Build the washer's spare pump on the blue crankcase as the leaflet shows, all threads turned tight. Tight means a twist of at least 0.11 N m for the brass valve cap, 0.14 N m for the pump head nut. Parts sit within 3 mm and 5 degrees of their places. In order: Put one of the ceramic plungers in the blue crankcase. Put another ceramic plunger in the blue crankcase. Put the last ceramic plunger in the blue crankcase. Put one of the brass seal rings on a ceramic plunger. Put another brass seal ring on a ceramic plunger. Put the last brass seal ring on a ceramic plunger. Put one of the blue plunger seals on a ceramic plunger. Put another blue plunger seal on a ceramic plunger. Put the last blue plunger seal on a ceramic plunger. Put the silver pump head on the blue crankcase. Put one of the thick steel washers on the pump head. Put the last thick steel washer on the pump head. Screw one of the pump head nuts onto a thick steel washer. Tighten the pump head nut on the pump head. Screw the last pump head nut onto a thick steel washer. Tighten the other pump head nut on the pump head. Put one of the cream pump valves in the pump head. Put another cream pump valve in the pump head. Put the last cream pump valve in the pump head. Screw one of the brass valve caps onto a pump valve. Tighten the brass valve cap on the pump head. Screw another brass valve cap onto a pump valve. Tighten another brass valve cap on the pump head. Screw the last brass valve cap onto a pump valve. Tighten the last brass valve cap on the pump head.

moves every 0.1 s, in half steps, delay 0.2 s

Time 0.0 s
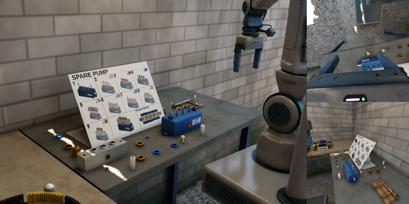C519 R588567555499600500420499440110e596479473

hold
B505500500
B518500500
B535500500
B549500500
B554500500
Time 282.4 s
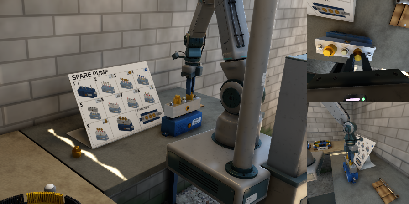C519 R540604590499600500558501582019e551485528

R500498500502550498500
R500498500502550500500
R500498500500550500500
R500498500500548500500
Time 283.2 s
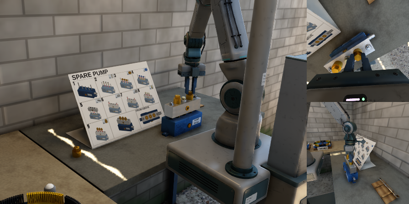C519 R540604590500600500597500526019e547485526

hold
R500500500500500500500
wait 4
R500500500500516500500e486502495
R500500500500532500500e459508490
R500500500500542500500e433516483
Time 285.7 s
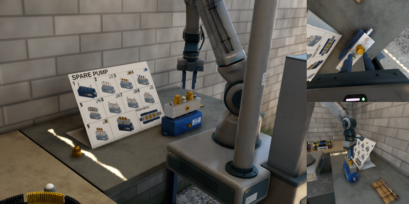C519 R537597588499600500600501498030e532488517

R384520421498432500500e448524420
R386528423498416500500
R397532429498406500500
R405530436500402500500
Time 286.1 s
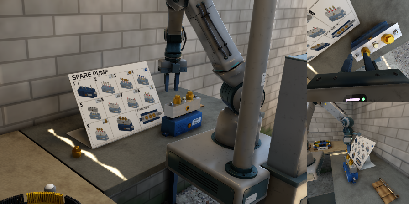C519 R516598573500600500595500533030e520493500

R411530440500402500500
R415528442500402500503
R419526444498402500500
R421524448498402500500
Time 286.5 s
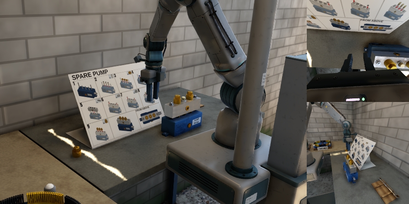C519 R497604560500600500554500584030e521492495

R421524448500402500500
R421526448500402500500
R421526446500400500500
R421526448498400500500
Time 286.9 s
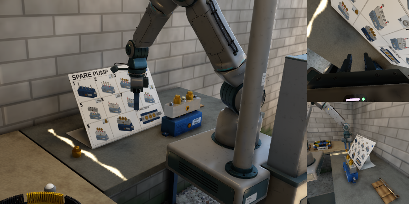C519 R482609549500600500488500599033e520493495

R417526444498402500500
R413528440500402500500
R405530434500402500500e457534490
R401534431500404500500
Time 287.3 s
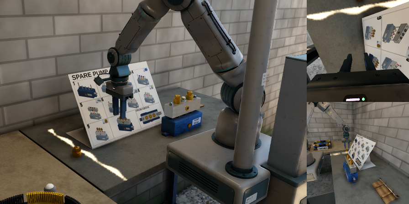C519 R466614538500600500428500569033e515496495

R394538427500414500500
R394542427500428500500
R405542436500450500500
R423540447498470500500
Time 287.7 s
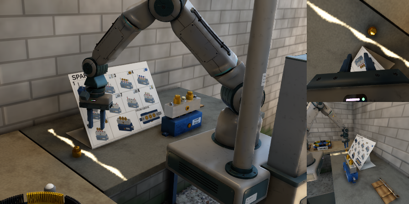C519 R446621524500600501401500513033e506504493

R450534466
R473530481500496502500
R490518492
hold
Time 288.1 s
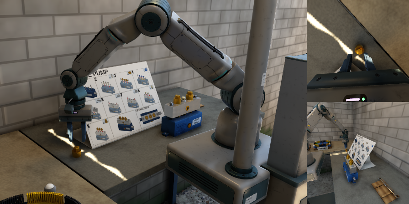C519 R432629514501600500400501494033e496514491

hold
hold
hold
hold
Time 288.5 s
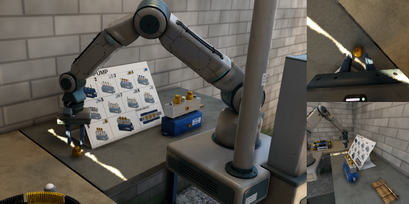C519 R431630514500600500400500494033e495516490

R502512502
R502526502
R502532502
R500526502500498500500
R500516500
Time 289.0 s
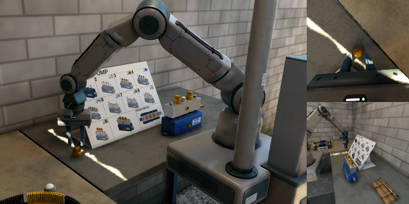C519 R432633514500600500400500494033e494517491

R500508500
hold
hold
R502500500498500500480
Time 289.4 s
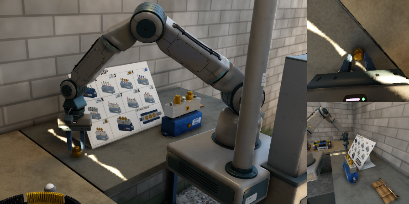C519 R432636514500600500400500493033e493519491

hold
hold
hold
hold
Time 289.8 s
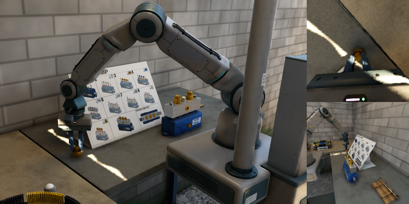C519 R432636514500600500400500493019e493519492

R500500500500500500492
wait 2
R508486506
R521470515
R548450534500490500500
R572442551500476500500
R593440564500452500500
R603444569500432498500
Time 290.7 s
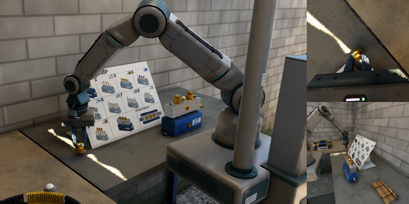C519 R436632517500600500400500491019e496514493

R603448567500416498500
R597452564500408498500
R587458558500402498500
R581462554500402498500
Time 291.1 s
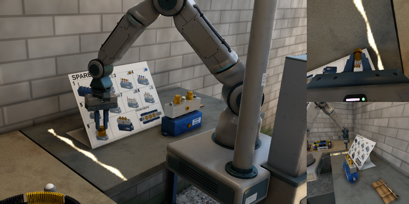C519 R455620530500600500413500450019e511499504

R576464551500402498500e566466531
R574464547500402498500
R572466545500400498500
R570466547500400500500
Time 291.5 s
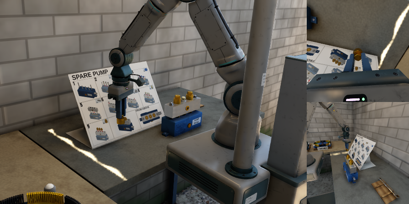C519 R471613541500600500463500407019e525491513

R570466547500402500500
R570466547500402500500
R572466547500402498500
R572464549500402498500
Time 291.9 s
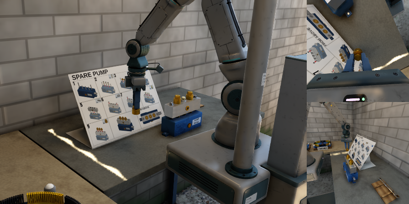C519 R485606550499600500530500405019e539486517

R577462553500400498500
R583462554500400500500
R593460560498402500500
R601458565500406500500
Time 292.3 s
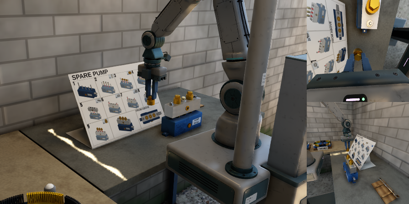C519 R500599560500600500583500444019e550483518

R605460569500420500500
R603470567500436498500
R587490558500460498500
R566512543500478500500
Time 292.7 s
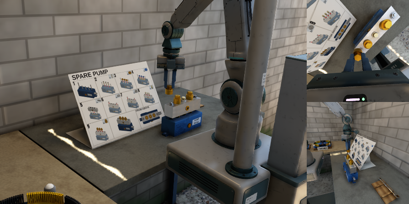C519 R519591573500600500600500504019e559480515

R537526524500490500500
R516530509
R502520502
hold
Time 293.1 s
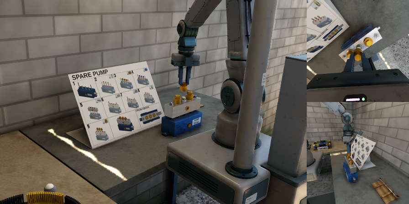C519 R533592582500600499597501523019e561481519

hold
hold
R498512500
R500524502
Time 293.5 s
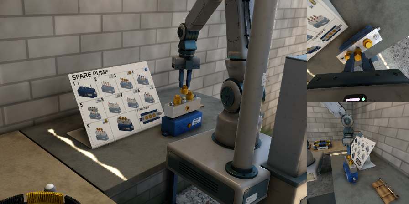C519 R533594583500600500597500524019e561481520

R500532500
R500530500
R500526498
R500520500
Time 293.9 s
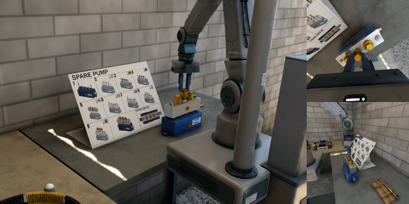C519 R533599583500600500597500524019e560482523

R500512500
R500504500
hold
hold
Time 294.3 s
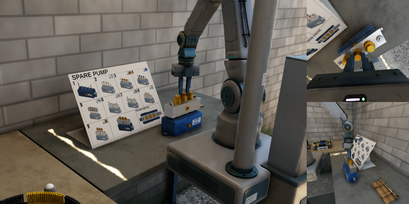C519 R533602583500600500597500524019e558483525

R500504500502540500500
R500504500502580500500
R500504500500610500500e482500495
R500504500500620500500
R500504500500626500500
